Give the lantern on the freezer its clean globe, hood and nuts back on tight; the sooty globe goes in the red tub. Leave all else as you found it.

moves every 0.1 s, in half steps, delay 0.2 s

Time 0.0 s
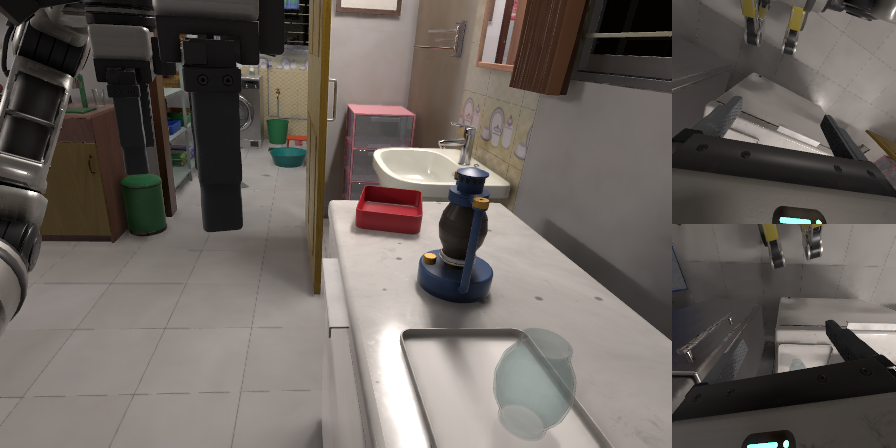C523 R479528317500600500468500595110e452503257 L447536364500600500468500595110e400507412

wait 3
R500502500e500490494 L500502500e498492504
Re502484490 Le498484507
Re503480489 Le498482510
Re503478489 Le499480511
Re505474488 Le499476511
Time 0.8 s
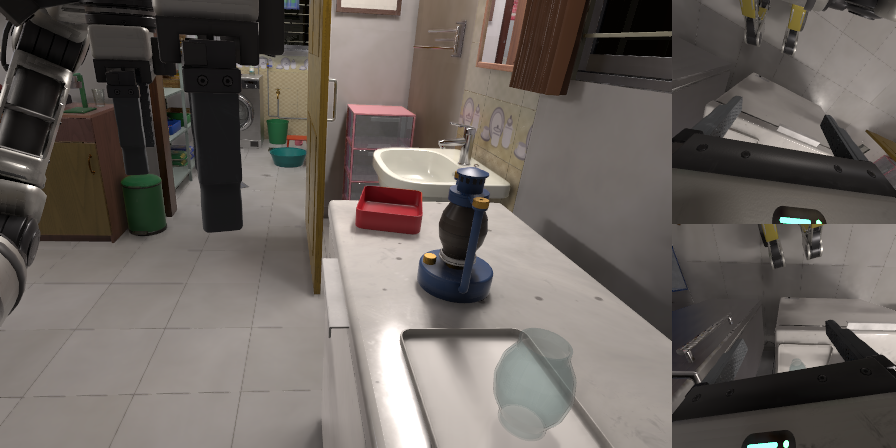C523 R479528317500600500468500595110e452500256 L447536364500600500468500595110e399505413

Re504470486 Le499472511
Re505468488 Le501470513
Re506466486 Le501468513
Re506464486 Le501468513
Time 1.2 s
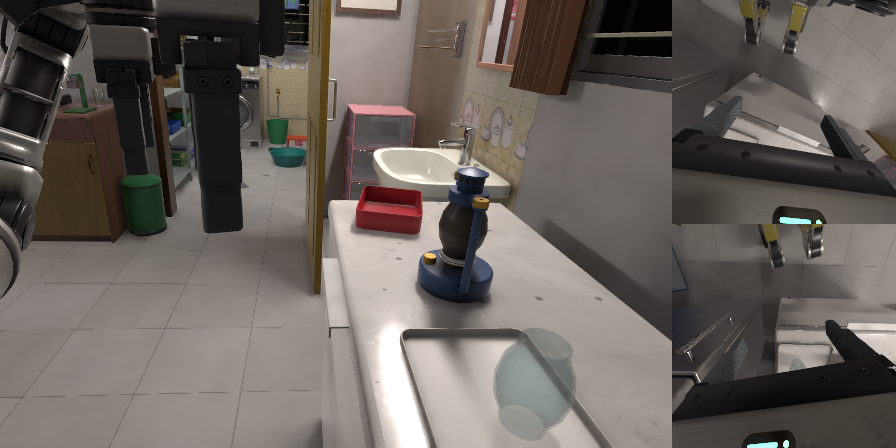C523 R479528317500600499468501595110e453496254 L447536364500600500468500595110e399501414

Re506464489 Le502466511
Re506464489 Le502466511
Re508464491 Le504466510
Re508464491 Le504466510
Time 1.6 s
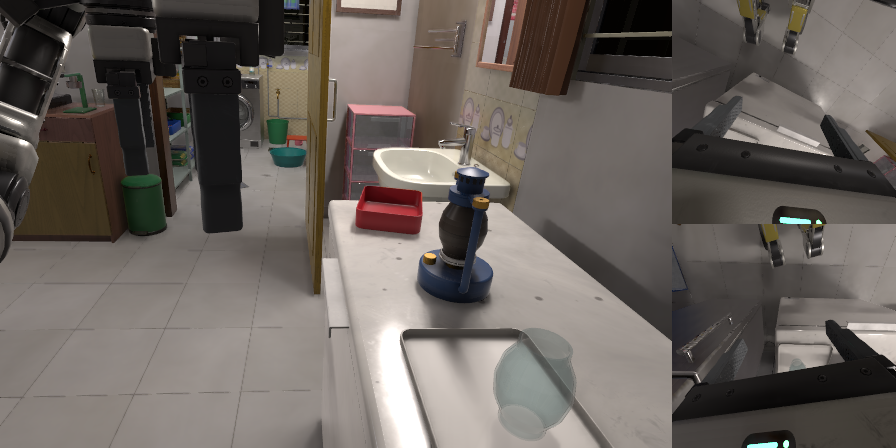C523 R479528317500600500468500595110e455486250 L447536364500600500468500595110e400492417

Re507464493 Le505466509
Re507464493 Le504466507
Re509464495 Le504466507
Re507464496 Le507466507
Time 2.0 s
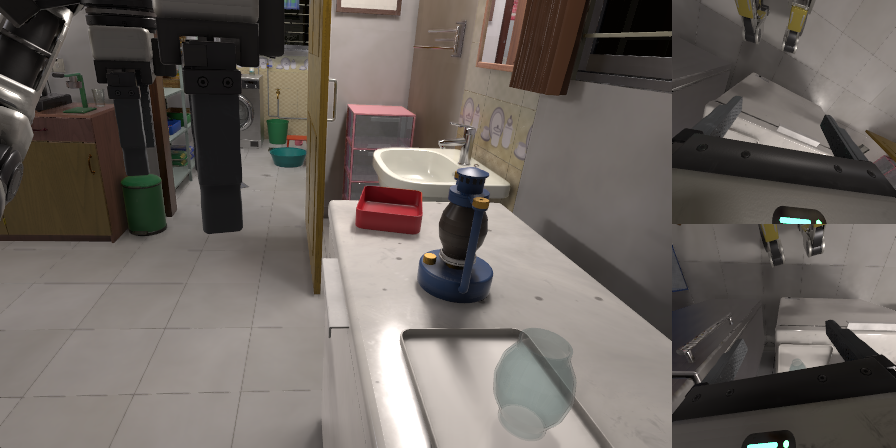C523 R479528317500600500468501595110e456480249 L447536364500600500468500595110e401486419

Re506468497 Le505470506
Re506474497 L500498500e504474504
R500498500e506478497 Le503478503
Re504482499 Le504482502
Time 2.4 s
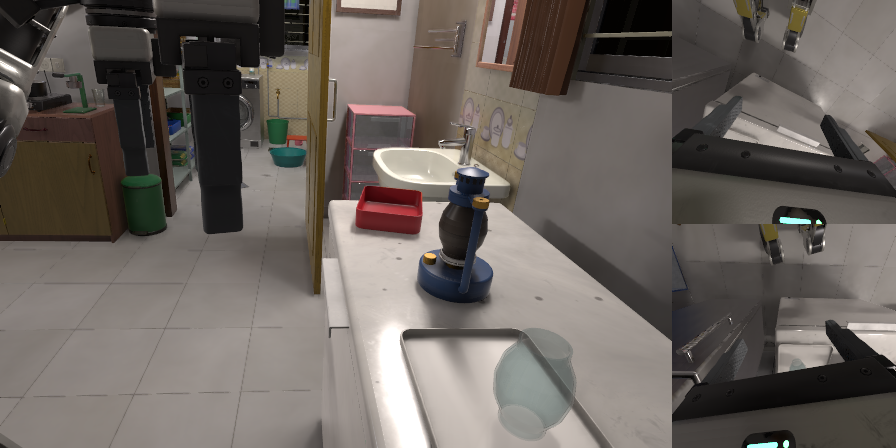C523 R479529317500600500468500595110e457473248 L447536364500600500468500595110e402479420

hold
Re503492500 Le501494501
hold
hold
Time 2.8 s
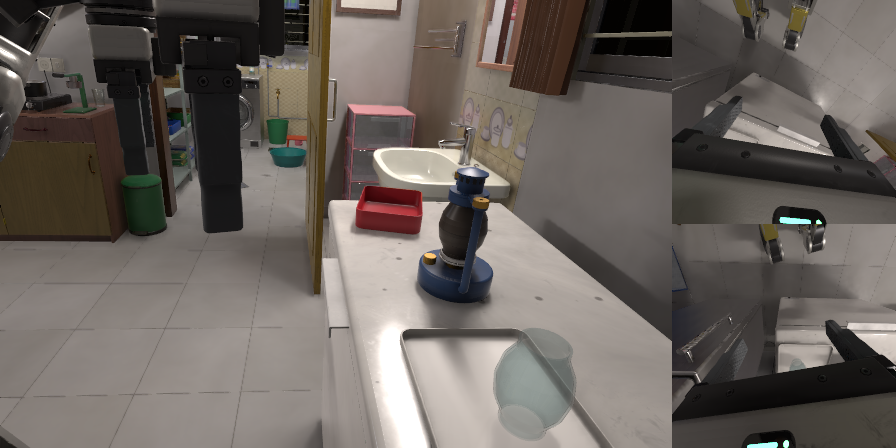C523 R480528317500600500468501595110e458469248 L447536364500600500468500595110e403476421

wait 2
L500498500
B500500505
B500500514
B500500525
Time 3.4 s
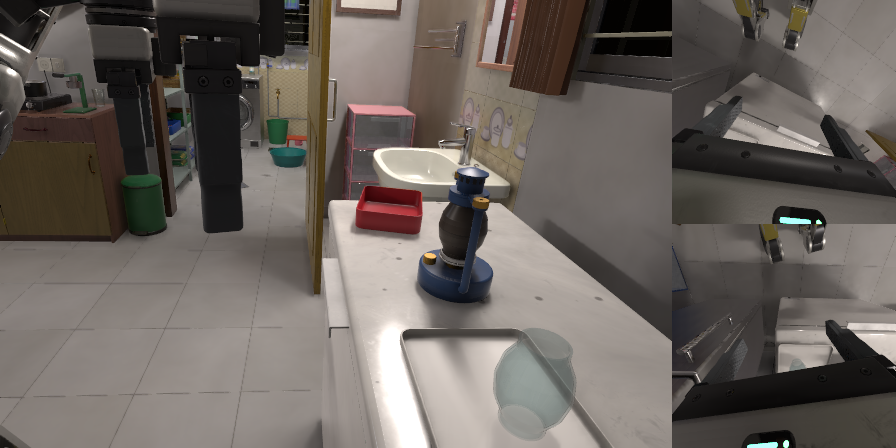C523 R480528317500600500468500595110e459469248 L447536364500600500468500595110e402475421

B500500535
L499500501 B500500545
R499500501 B500500553
B500500560
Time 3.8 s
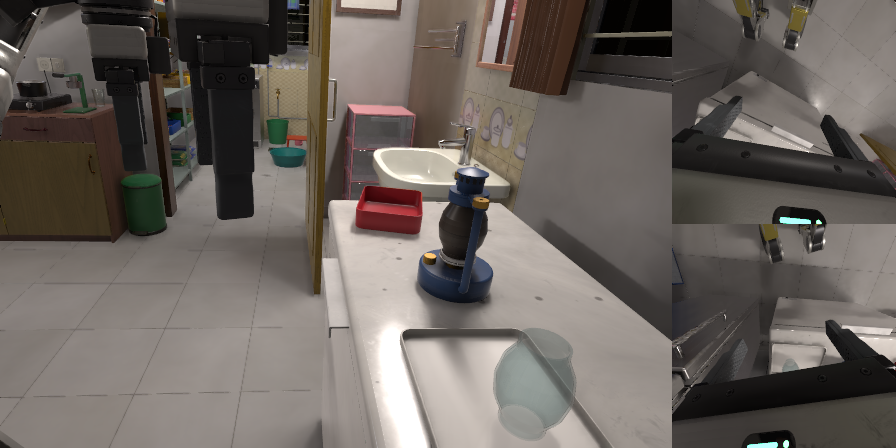C523 R479528324500600500460500592110e465469255 L443536368500600500460500592110e392475421

B500500567
B500500573
R500498503 B500500577
B500500580
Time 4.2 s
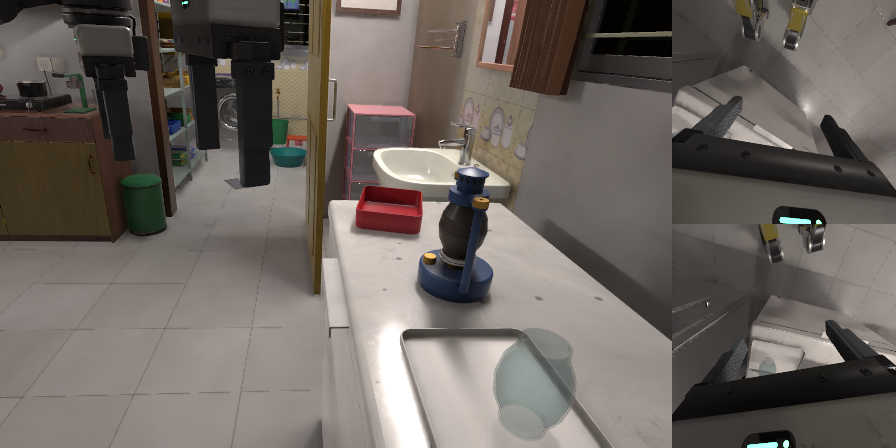C523 R477528339500600500444500583110e476469270 L433536376500600500444500583110e372475419

R500500500 B500500581
B500500581
B500500580
B500500578
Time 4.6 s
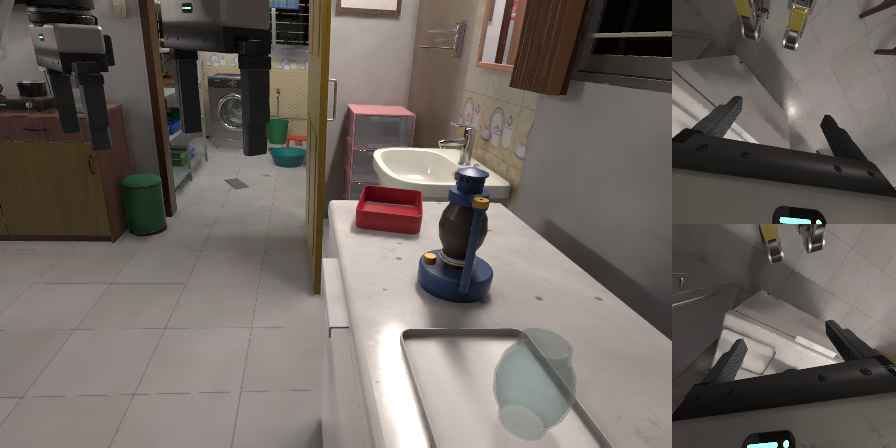C523 R469528359500600500426501567110e485469291 L418536384500600500426501567110e348475411

B500500574
B500500568
B500500562
B500500555
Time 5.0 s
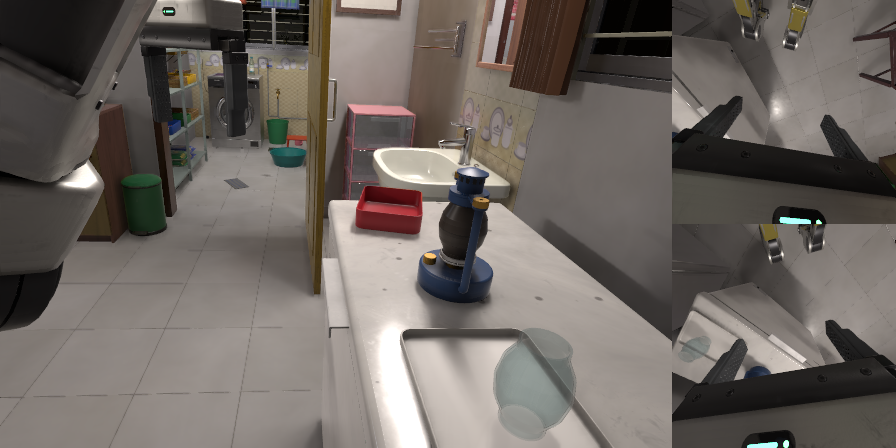C523 R459528373500600500414501551110e488469307 L404536387501600500414501550110e333475401

B500500546
B500500537
R501500499 B500500527
B500500517
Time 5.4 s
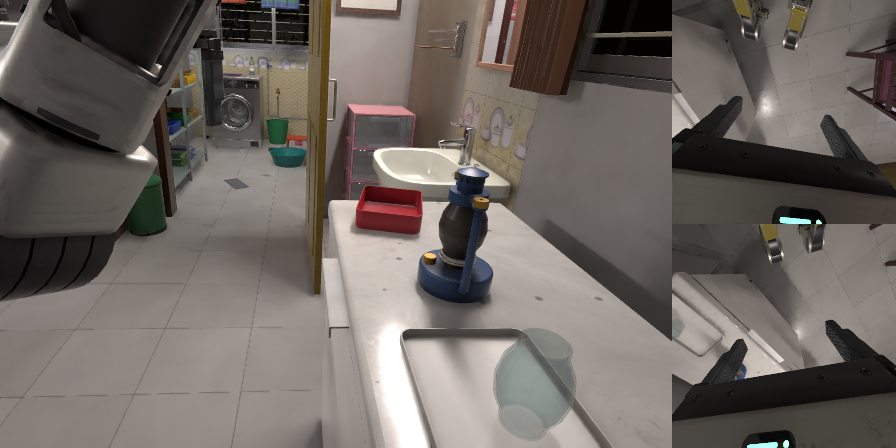C523 R449528383501600500407501536110e489469323 L392536388501600500406501535110e320475390

R501500499
B505500501
B513500498
L503500503 B524500497
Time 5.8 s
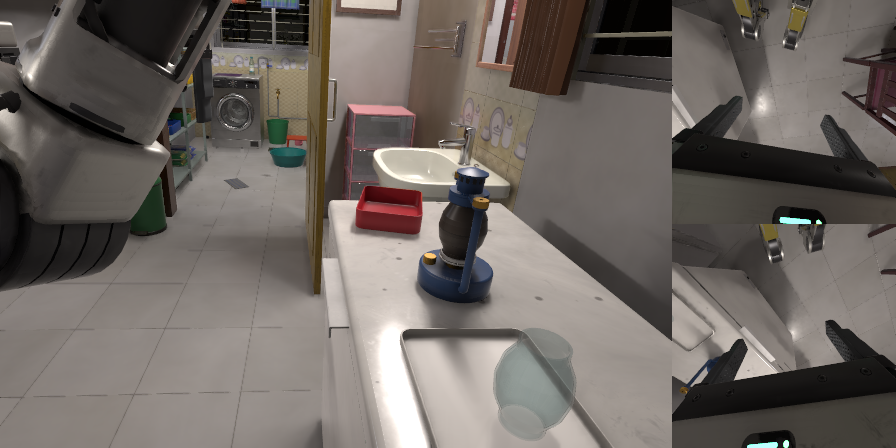C523 R445528386501600500405501530110e489469328 L388536387501600500405501530110e316475386

B533500496
B542500496
B550500495
B556500494
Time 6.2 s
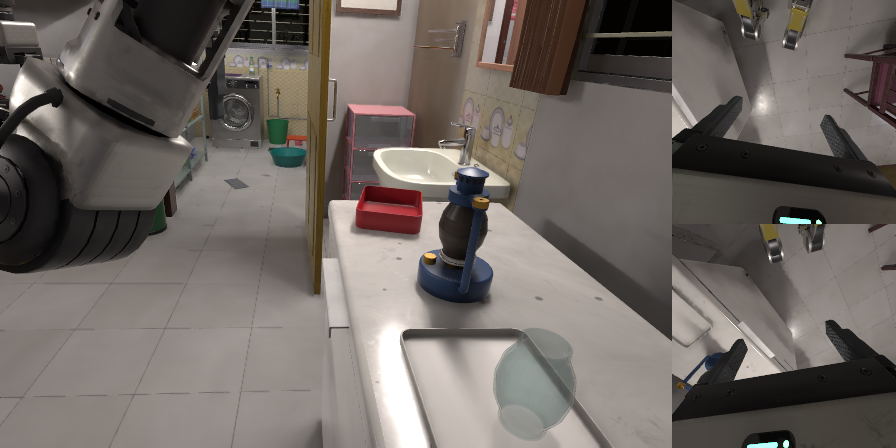C523 R449528393501600500405500531110e491469336 L392536396500600500405500531110e320475395

B561499493
B566499493
B569499493
B570500492
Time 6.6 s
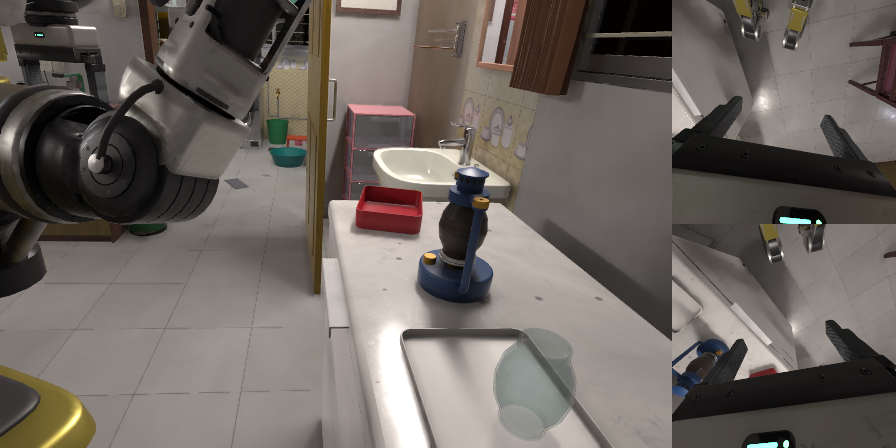C523 R459528418500600500406500533110e501469362 L402536421500600500406500533110e331475425

B570500492
B568500492
B566499493
B562499493
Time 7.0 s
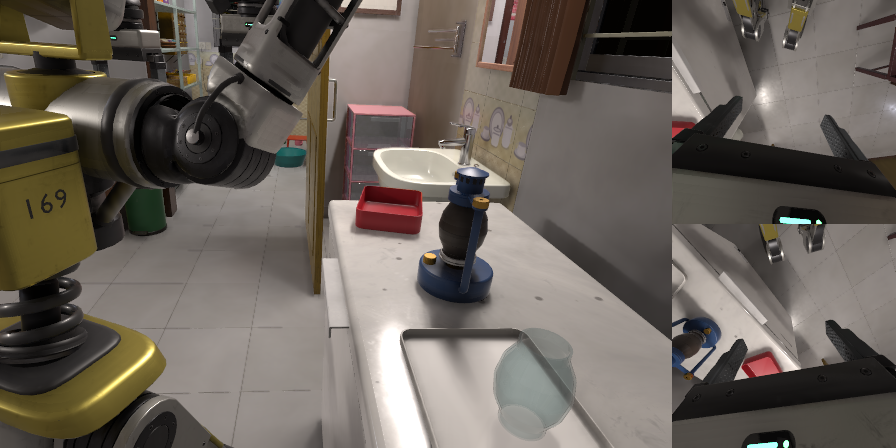C523 R469528442500600500406500535110e509469382 L412536446500600500406500535110e340475448

B556500494
B549500495
B542500495
B534500496
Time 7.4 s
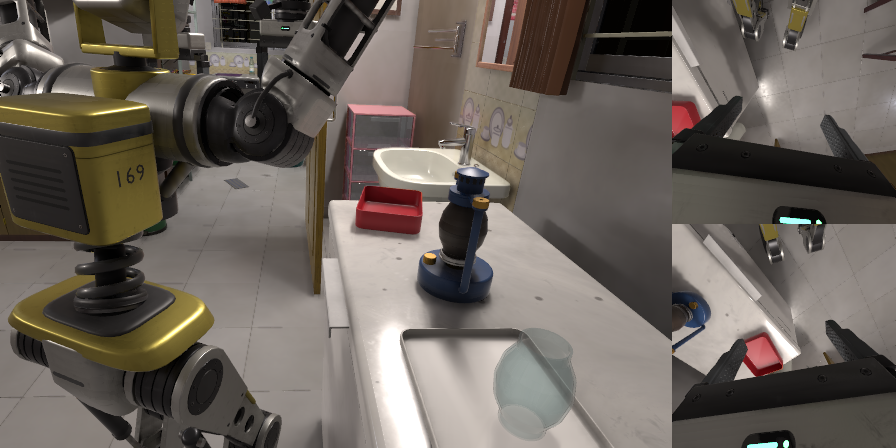C523 R480528466500600500407500537110e519469405 L423536472500600500407500537110e351475475

B525500497
B515500499
B506500499
B500500495
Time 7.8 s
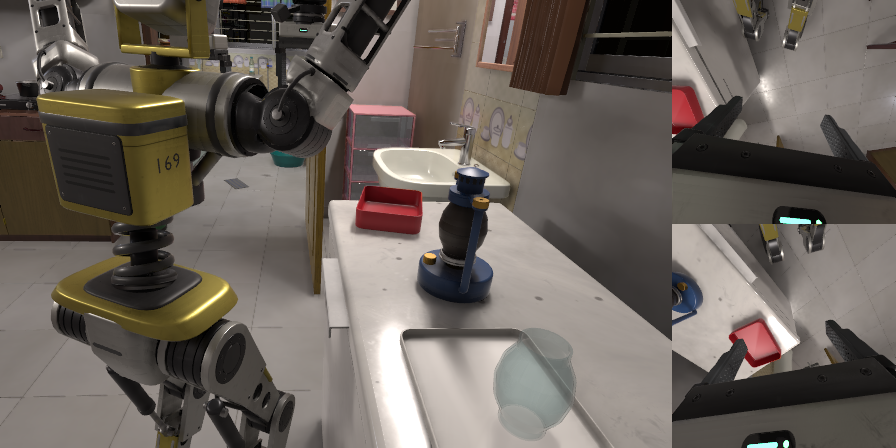C523 R487528479500600500407500538110e525469418 L430536486500600500407500538110e358475490

B499500487
L500500500 B500500477
B501500468
R503500500 B500500460
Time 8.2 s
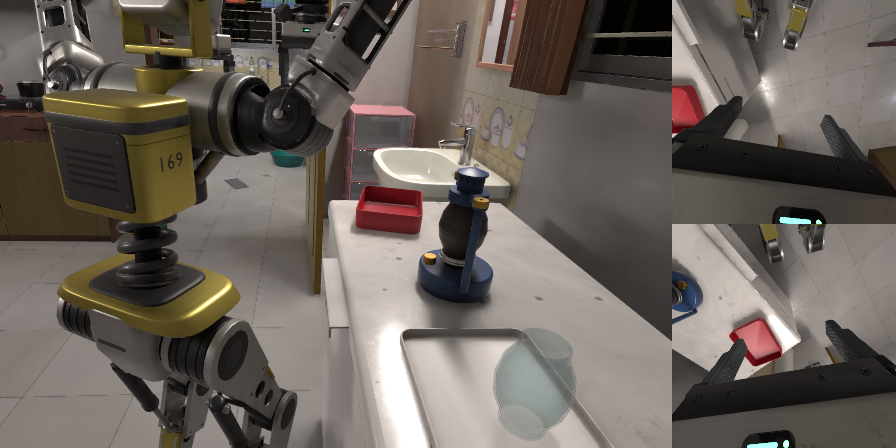C523 R488528479500600500408500539110e525469418 L431536486500600500408500539110e359475492

B500500453
L501500499 B500500445
B501500439
B500500433
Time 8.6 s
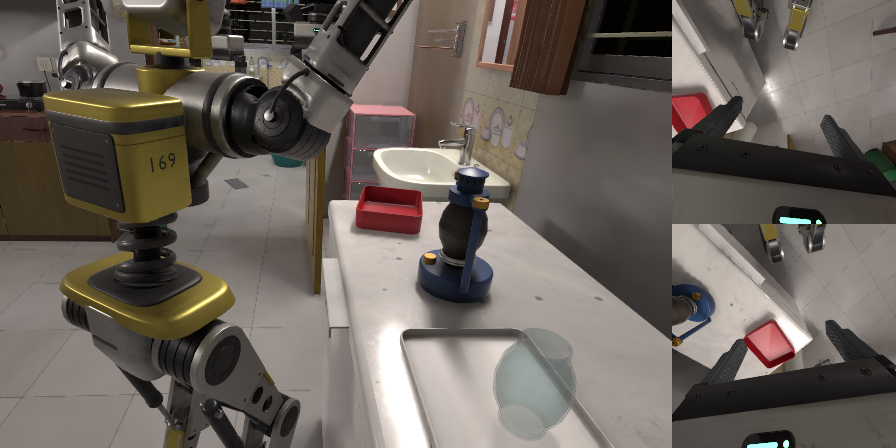C523 R495528472500600500413500550110e525469407 L439536486500600500413500549110e368475500

B500500428
B500500423
B500500420
R500500500 B500500418
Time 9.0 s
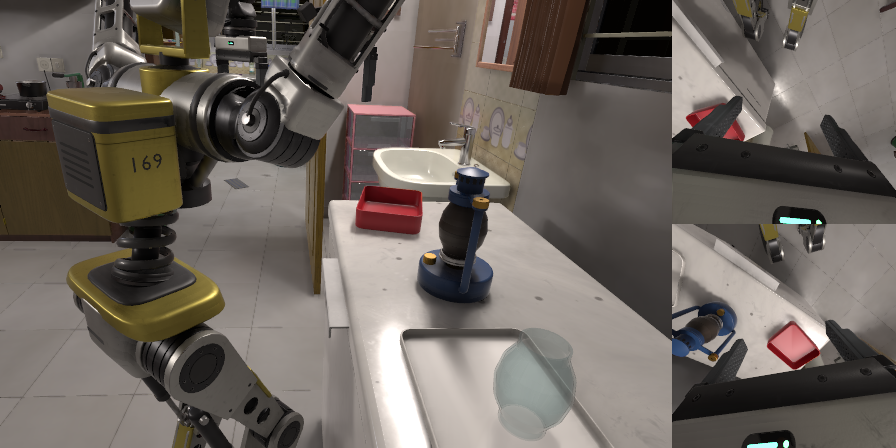C523 R505528459500600500425500566110e521469389 L453536483500600500424500565110e386475510

B500500417
B500500417
B500500418
B500500419
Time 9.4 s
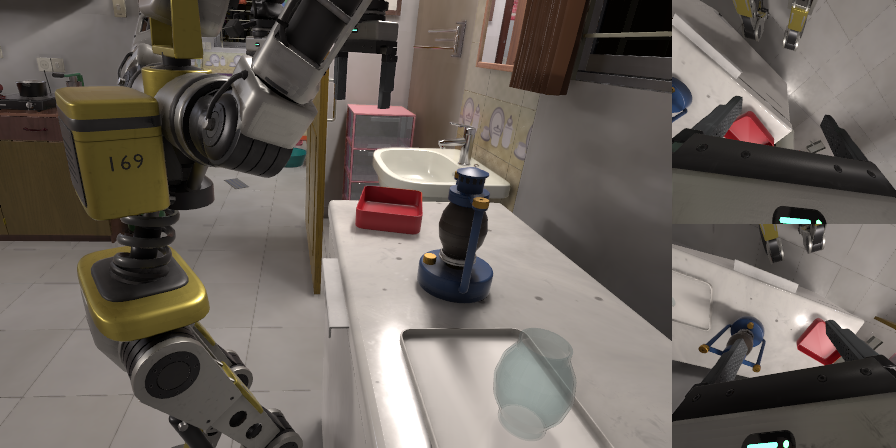C523 R513528439500600500443500582110e512469368 L468536476500600500442500582110e410475518

B500500422
B500500426
B500500431
B500500436
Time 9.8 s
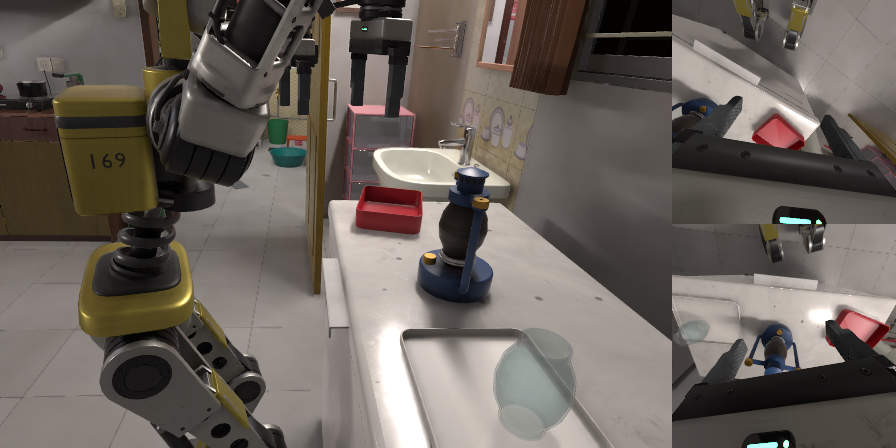C523 R516528417500600500467500594110e494469346 L483536463500600500466500594110e441475520

B500500442
B500500449
B500500457
B500500465
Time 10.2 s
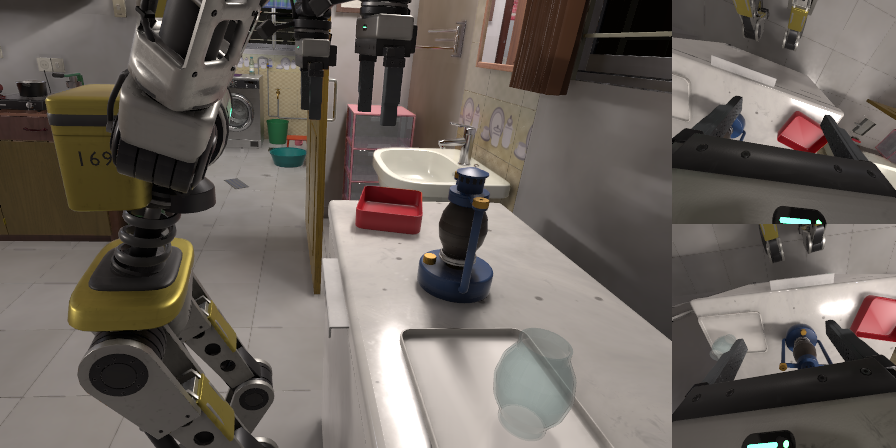C523 R515528403500600500483500598110e483469338 L490536454500600500482500598110e455475517

B500500474
B500500483
R500500503 L499500501 B500500492
hold
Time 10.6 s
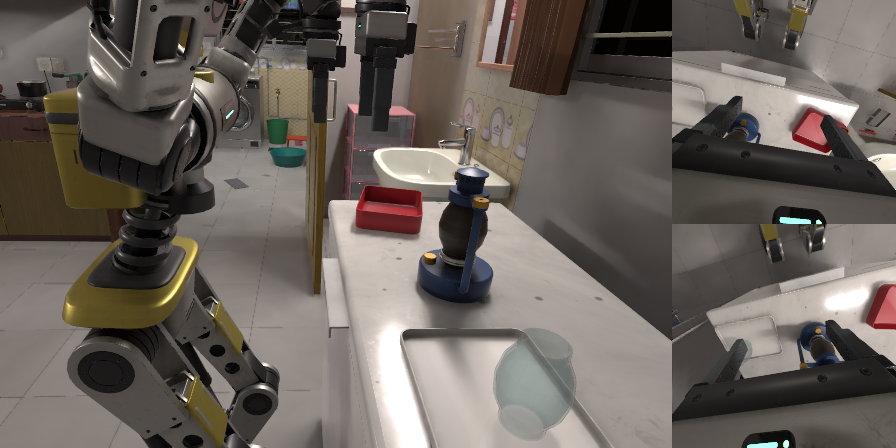C523 R512528393500600500494500600110e474469333 L493536447500600500493500600110e466475514

hold
hold
hold
R510504502500508500460e513506499
